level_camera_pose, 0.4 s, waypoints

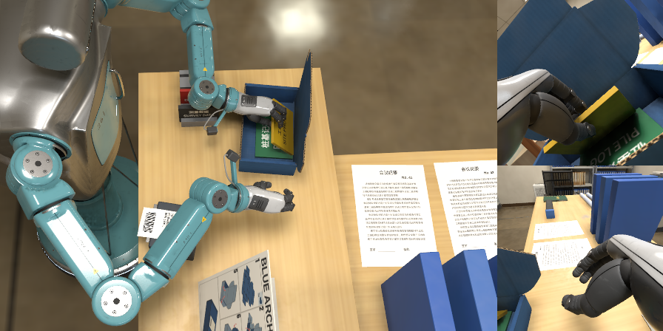R 148 1275 513, 30 77 57, 88 0 -47, 30, tips 15 24 124, 21 69 125, 4 70 125. L 164 1375 748, 59 81 -3, -81 59 5, 8, tips 15 -32 125, 21 -56 125, 3 -55 126. Base. Camera 1453, 6 91 41, 100 -6 0
R537819378530577557588500453030t500500500i500500500m500500500 L541844437559581497419559505008t500500500i500500500m500500500 B500500500

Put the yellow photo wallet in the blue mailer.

L539848437527596499404527506034t501514498i500487500m500486500
